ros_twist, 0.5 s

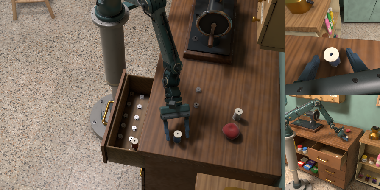R 648 -89 811, 70 -33 -63, -42 -91 0, 66. Camera 1182 -608 2087, -49 33 -81, 55 83 0

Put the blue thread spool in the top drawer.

twist: {linear: {x: 0.000, y: 0.000, z: 0.000}, angular: {x: 0.00, y: 0.00, z: 0.00}}
gripper: {position: 0.000}
